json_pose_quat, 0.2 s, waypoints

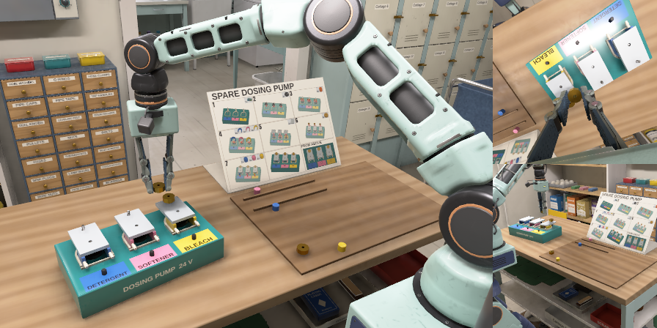R 566 308 176, -1 0 -100, 16 99 0, 26. Base. Camera -208 512 635, 78 -43 -46, -47 -88 3
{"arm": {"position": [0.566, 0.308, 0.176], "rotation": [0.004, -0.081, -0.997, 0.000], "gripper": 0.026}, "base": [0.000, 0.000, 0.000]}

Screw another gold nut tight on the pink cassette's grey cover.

{"arm": {"position": [0.573, 0.358, 0.166], "rotation": [0.002, 0.080, -0.997, -0.003], "gripper": 0.016}}
